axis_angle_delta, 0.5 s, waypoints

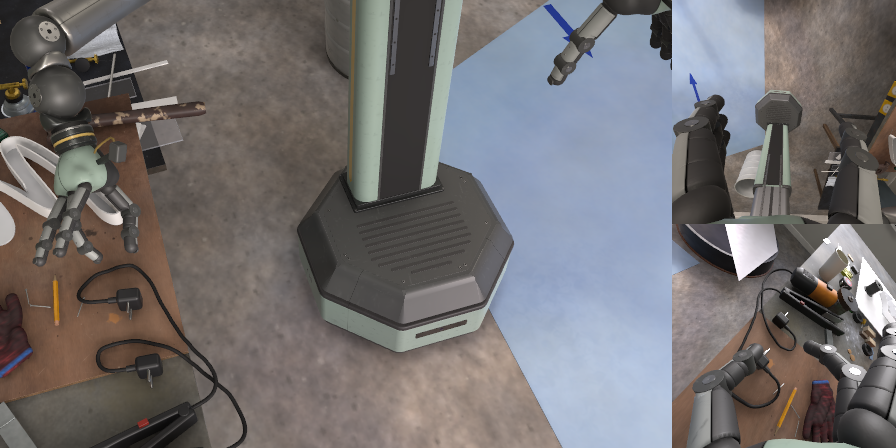R 426 -667 935, 81 9 -58, 46 -70 54, 46, tips 0 -34 145, 23 103 129, 0 30 146, -23 103 129. L 560 -23 1217, 0 0 -100, 0 -100 0, 126, tips 0 76 145, 23 -74 147, 0 -74 147, -23 -74 147. Camera 1165 -572 1834, -59 19 -78, 31 95 0

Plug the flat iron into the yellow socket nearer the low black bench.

right position: -3.7 -0.3 -5.3; rotation: 0.64 -0.02 -0.77 34.9; gripper: 5.0; thumb: 0.0 -0.2 -0.1; index: 0.0 0.0 -0.1; middle: 0.0 0.2 0.0; ring: 0.0 0.0 -0.1
left position: 0.0 0.0 0.0; rotation: -0.42 -0.89 -0.18 0.1
